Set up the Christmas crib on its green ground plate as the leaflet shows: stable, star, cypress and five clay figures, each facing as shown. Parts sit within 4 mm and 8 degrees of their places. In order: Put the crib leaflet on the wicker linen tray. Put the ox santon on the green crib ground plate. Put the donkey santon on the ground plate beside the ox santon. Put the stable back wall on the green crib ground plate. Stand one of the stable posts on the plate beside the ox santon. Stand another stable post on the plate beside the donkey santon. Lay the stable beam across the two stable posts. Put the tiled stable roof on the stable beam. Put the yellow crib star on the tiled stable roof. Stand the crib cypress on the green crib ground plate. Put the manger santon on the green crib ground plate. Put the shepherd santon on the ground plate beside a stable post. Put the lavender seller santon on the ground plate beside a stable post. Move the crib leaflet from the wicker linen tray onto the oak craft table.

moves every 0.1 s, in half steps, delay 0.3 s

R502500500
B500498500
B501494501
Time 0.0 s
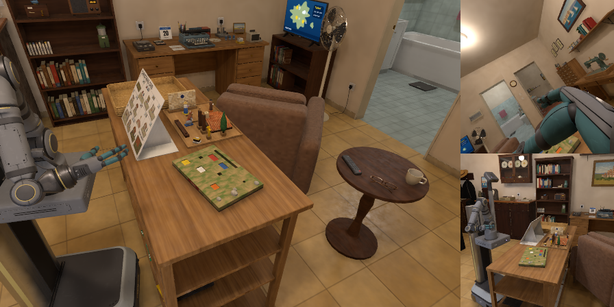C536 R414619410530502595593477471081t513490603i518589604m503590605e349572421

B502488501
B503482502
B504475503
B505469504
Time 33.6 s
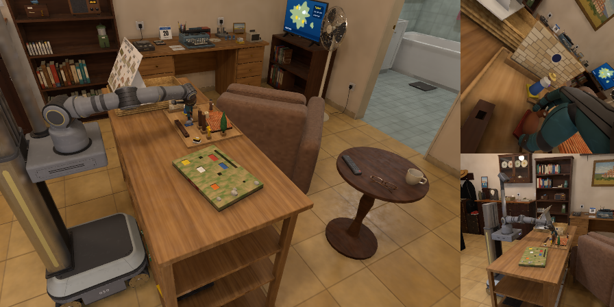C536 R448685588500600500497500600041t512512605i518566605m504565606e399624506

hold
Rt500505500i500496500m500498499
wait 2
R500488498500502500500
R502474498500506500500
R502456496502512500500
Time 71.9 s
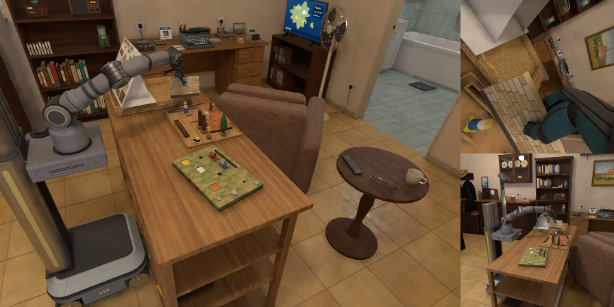C536 R441642603534593513473497596009t513527605i518548605m503547605e389601509

R560466372504538500500
R562474370506538500500
R562482368506538498500
R562486368506540498500
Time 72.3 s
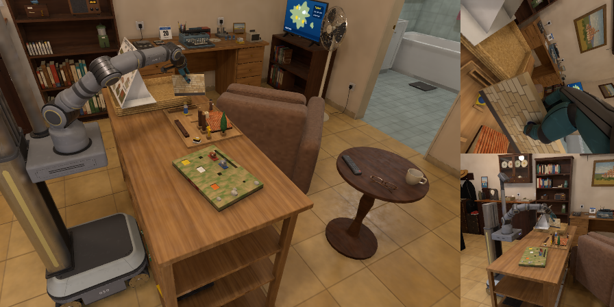C536 R450633584536593509492494599009t513527605i518548605m503547605e386594495

R562492368504540498500
R564498368504540498500
R564502368504540496500
R564508368504540496500
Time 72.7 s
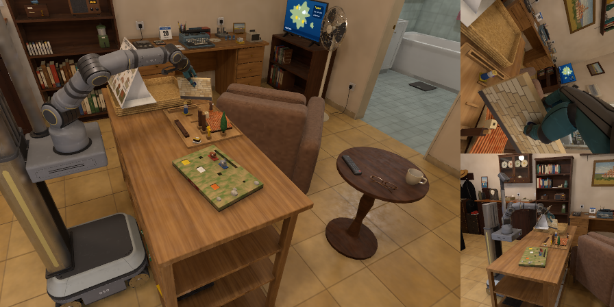C536 R459630563539592504513490599009t513526605i518548605m503547605e381589485

R562514368504540496500
R562520368504538496500
R562526370504538496500
R562534372504538496500
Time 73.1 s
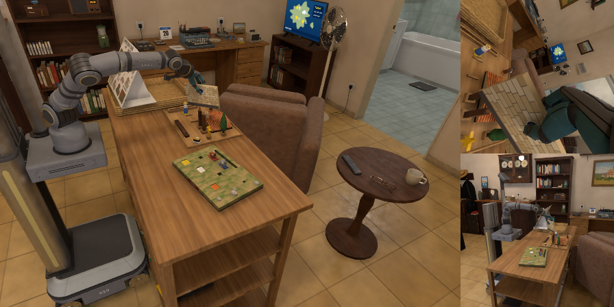C536 R469630542540591498534487593009t513526605i518548605m503547605e377587478

R560544376504536494500
R557556378502536494500
R555568384502534494500
R550580397502532496500
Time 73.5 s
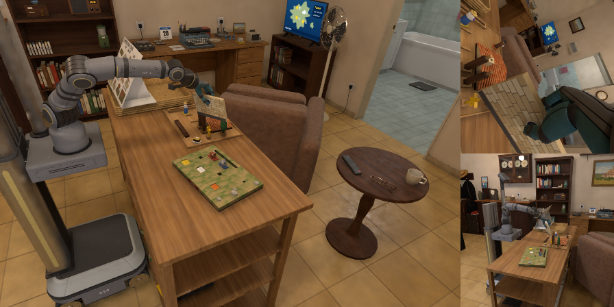C536 R479634522541591491552484584009t513526605i518548605m503547605e376588474

R544590409502530496500
R534592430502526496500
R523588448500520496500
R514576469500516496500
